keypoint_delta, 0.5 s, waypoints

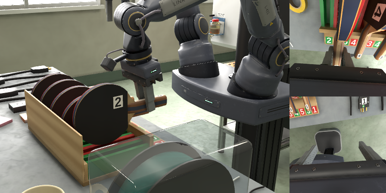R -96 170 1316, 0 100 0, -52 0 86, 110. L 8 325 878, 17 98 12, -57 0 82, 23. Camera 460, 0 33 95, 100 -1 0

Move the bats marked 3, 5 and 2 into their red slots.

R500500500 L500512498509502481483502518
